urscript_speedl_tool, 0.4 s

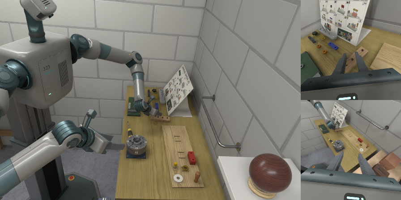R -86 648 666, 49 64 59, 77 0 -64, 60. L 141 979 1339, 52 61 59, 74 1 -67, 35. Camera 1043, 5 54 84, 100 -8 0

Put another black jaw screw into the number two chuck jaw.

speedl(in_tool([0.000, 0.000, 0.000, 0.00, 0.00, 0.00]), a=5) # right
rq_move(136) # right
speedl(in_tool([-0.021, 0.001, 0.012, 0.00, 0.00, 0.00]), a=5) # left
rq_move(215) # left
